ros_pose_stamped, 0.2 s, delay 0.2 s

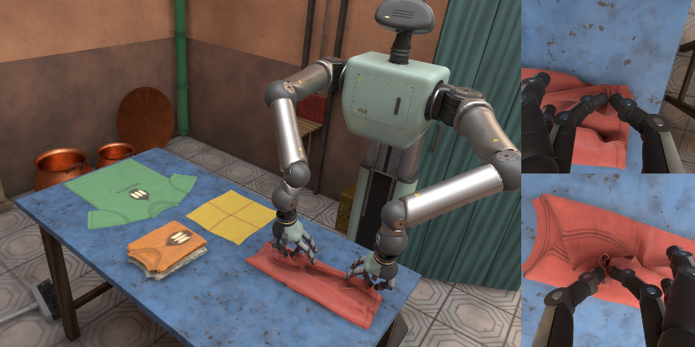R 548 -27 868, -23 1 -97, -44 89 12, 1, tips 0 -12 145, 23 78 145, 0 7 147, -23 78 145. L 469 229 847, -27 -14 -95, -12 99 -11, 1, tips 0 11 145, 23 -77 145, 0 -8 147, -23 -78 145. Base. Camera 1434 511 1716, -70 -53 -48, -63 77 6
right_pose: {position: {x: 0.5481, y: -0.0273, z: 0.8678}, orientation: {x: 0.234, y: -0.965, z: -0.034, w: 0.113}}
right_gripper: {position: 0.0012}
right_thumb: {thumb_x: 0.0000, thumb_y: -0.0122, thumb_z: 0.1450}
right_index: {index_x: 0.0230, index_y: 0.0779, index_z: 0.1453}
right_middle: {middle_x: 0.0000, middle_y: 0.0067, middle_z: 0.1470}
right_ring: {ring_x: -0.0230, ring_y: 0.0780, ring_z: 0.1447}
left_pose: {position: {x: 0.4691, y: 0.2290, z: 0.8470}, orientation: {x: 0.051, y: -0.987, z: 0.064, w: 0.140}}
left_gripper: {position: 0.0011}
left_thumb: {thumb_x: 0.0000, thumb_y: 0.0112, thumb_z: 0.1449}
left_index: {index_x: 0.0230, index_y: -0.0773, index_z: 0.1448}
left_middle: {middle_x: 0.0000, middle_y: -0.0076, middle_z: 0.1471}
left_ring: {ring_x: -0.0230, ring_y: -0.0778, ring_z: 0.1453}
base: {forward: 0.0000, left: 0.0000, turn_left: 0.000}

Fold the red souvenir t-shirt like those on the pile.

right_pose: {position: {x: 0.5318, y: -0.0296, z: 0.8814}, orientation: {x: 0.197, y: -0.975, z: -0.039, w: 0.098}}
right_gripper: {position: 0.0000}
right_thumb: {thumb_x: 0.0000, thumb_y: -0.0006, thumb_z: 0.1402}
right_index: {index_x: 0.0230, index_y: 0.0778, index_z: 0.1453}
right_middle: {middle_x: 0.0000, middle_y: -0.0115, middle_z: 0.1381}
right_ring: {ring_x: -0.0230, ring_y: 0.0781, ring_z: 0.1447}
left_pose: {position: {x: 0.4614, y: 0.2286, z: 0.8528}, orientation: {x: 0.048, y: -0.989, z: 0.062, w: 0.123}}
left_gripper: {position: 0.0000}
left_thumb: {thumb_x: 0.0000, thumb_y: 0.0002, thumb_z: 0.1400}
left_index: {index_x: 0.0230, index_y: -0.0774, index_z: 0.1448}
left_middle: {middle_x: 0.0000, middle_y: 0.0115, middle_z: 0.1381}
left_ring: {ring_x: -0.0230, ring_y: -0.0771, ring_z: 0.1452}
